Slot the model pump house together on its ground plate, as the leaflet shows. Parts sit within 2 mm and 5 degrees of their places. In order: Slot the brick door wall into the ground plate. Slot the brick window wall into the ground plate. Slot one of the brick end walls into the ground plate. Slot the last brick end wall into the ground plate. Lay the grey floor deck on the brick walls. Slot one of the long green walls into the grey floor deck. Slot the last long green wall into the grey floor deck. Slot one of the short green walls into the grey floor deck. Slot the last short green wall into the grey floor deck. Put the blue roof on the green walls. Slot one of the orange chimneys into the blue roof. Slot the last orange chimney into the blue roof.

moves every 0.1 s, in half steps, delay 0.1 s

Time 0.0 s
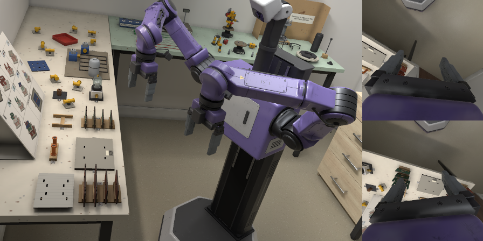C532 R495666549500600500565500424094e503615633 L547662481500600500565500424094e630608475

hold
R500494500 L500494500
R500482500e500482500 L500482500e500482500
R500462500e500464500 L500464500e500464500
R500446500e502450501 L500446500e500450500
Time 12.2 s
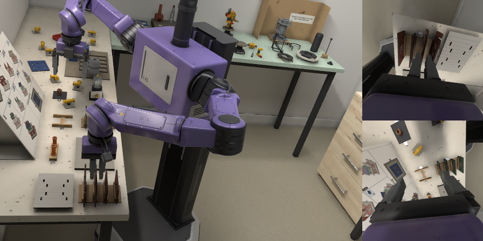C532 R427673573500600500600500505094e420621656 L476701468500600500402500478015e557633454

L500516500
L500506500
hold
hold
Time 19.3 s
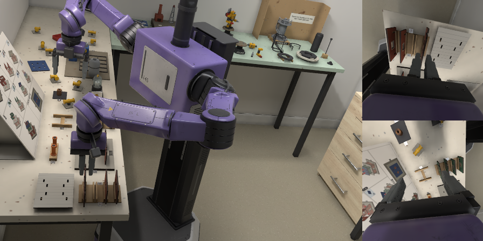C532 R427673573500600500600500505094e420621656 L468696467500600500402500479015e550630455

L500542500e498526496
L500524500
hold
L500502500
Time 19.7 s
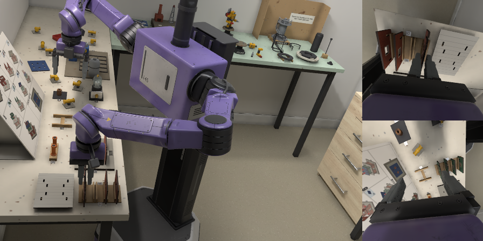C532 R427673573500600500600500505094e420621656 L468704466500600500402500479015e550634454

hold
hold
L500500500500500500485
hold
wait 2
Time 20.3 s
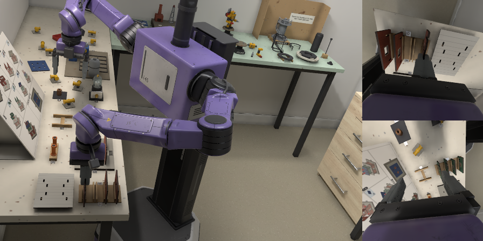C532 R427673573500600500600500505094e420621656 L468704466500600500402500479003e550634454

L500492500
L502480501
L499462506
L496444519501500498500
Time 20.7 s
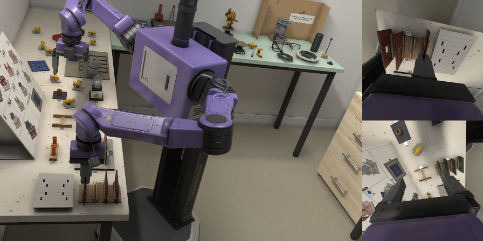C532 R427673573500600500600500505094e420621656 L468700467500600500402500479003e550633454

L490442536
L487456557500500496500
L481474579501500494500e455478513
L476486597502500492500e442482517
